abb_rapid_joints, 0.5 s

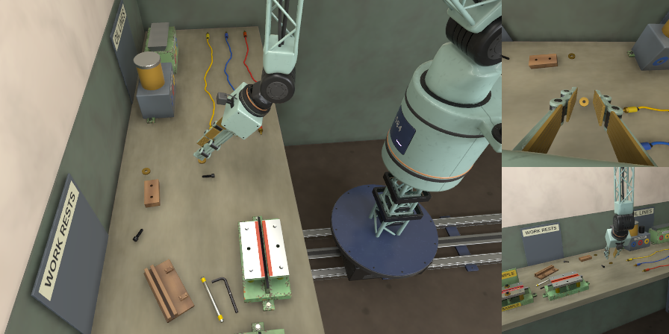R joints -9 47 133 20 -38 0, 786 40 65, 61 -13 -78, -21 -98 -1, 40. Torso joints 220. Base. Camera 718 784 849, -7 -64 -77, -100 10 0
MoveAbsJ [-8.5,46.9,132.6,20.4,-38.2,0.3], vmax, fine, tool0;
g_MoveTo 39.9;
Set_torso [220.0];
Set_base [0.0,0.0,0.0];

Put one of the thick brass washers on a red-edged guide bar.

MoveAbsJ [-8.7,48.8,131.8,20.9,-39.4,0.3], vmax, fine, tool0;
Set_base [0.1,0.0,0.0];
